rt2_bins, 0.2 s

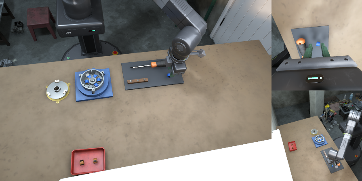R 549 404 52, -12 3 -99, 99 -2 -12, 30. Base. Camera 986 120 750, -46 13 -88, 18 98 6

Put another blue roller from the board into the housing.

0 127 128 127 123 113 97 186 128 128 128
